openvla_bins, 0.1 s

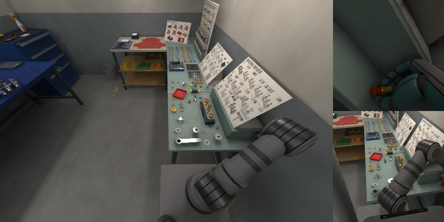R 588 208 724, 19 64 75, 9 -77 63, 21, tips 13 22 104, 20 56 105, 5 55 105. Base. Head 0 50. Camera 1516, 0 -64 -76

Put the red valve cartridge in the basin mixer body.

127 127 129 128 128 128 36 128 129 128 128 127 128 128 126 128 128 128 128 128 128
